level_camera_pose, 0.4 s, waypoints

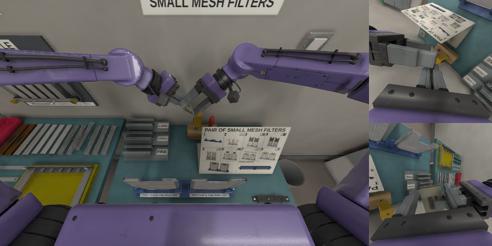R 21 328 298, -71 67 -24, -63 -75 -21, 66. L -8 324 326, 63 74 22, -70 67 -24, 10. Base. Head 0 55. Camera 1451, 0 82 57, 100 0 0
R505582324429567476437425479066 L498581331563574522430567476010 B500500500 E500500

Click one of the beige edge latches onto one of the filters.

R513575327430567476437426479066 L498581332563574522430567476000
